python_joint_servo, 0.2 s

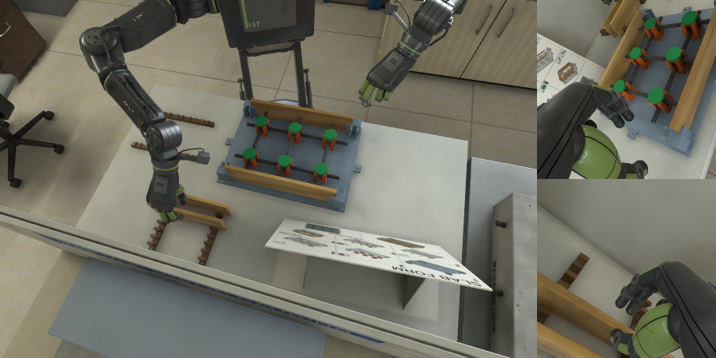R joints 103 46 -113 83 65 -61 70, 623 -312 102, 0 0 -100, 92 -38 0, 24, tips 14 27 124, 24 66 125, 6 66 125, -10 40 66, -21 40 59. L joints 66 72 -45 116 104 -77 -19, 405 255 192, 1 0 -100, -49 87 0, 49, tips 15 -15 124, 24 -79 125, 6 -78 125, -10 -40 66, -22 -40 60. Torso joints 350. Base. Camera 976 -29 916, -45 -4 -89, 10 99 -9
right.servo_j([1.800, 0.796, -1.965, 1.452, 1.139, -1.066, 1.220])
right.gripper.move(0.024)
right.move_thumb(0.014, 0.027, 0.124)
right.move_index(0.024, 0.066, 0.125)
right.move_middle(0.006, 0.066, 0.125)
right.move_ring(-0.010, 0.040, 0.066)
right.move_little(-0.021, 0.040, 0.059)
left.servo_j([1.151, 1.254, -0.792, 2.019, 1.819, -1.350, -0.325])
left.gripper.move(0.049)
left.move_thumb(0.015, -0.015, 0.124)
left.move_index(0.024, -0.079, 0.125)
left.move_middle(0.006, -0.078, 0.125)
left.move_ring(-0.010, -0.040, 0.066)
left.move_little(-0.022, -0.040, 0.060)
torso.move(0.350)
base.move(0.000, 0.000, 0.000)

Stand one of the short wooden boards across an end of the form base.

right.servo_j([1.768, 0.794, -1.968, 1.450, 1.109, -1.044, 1.244])
right.gripper.move(0.018)
right.move_thumb(0.015, 0.031, 0.124)
right.move_index(0.024, 0.063, 0.125)
right.move_middle(0.006, 0.063, 0.125)
left.move_thumb(0.015, -0.014, 0.124)
left.move_middle(0.006, -0.079, 0.125)
left.move_ring(-0.010, -0.041, 0.066)
left.move_little(-0.022, -0.040, 0.059)
